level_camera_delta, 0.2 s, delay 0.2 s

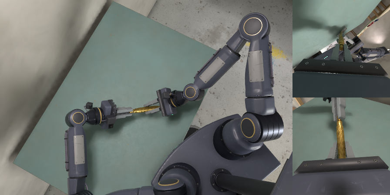R 7 1144 213, -80 56 -19, -23 0 97, 22. L -72 1108 194, 87 45 20, 19 -68 71, 12. Base. Camera 1212, 0 97 22, 100 0 0

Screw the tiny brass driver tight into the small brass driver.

R500500500500500500478 L500500500550525511515 B500500500
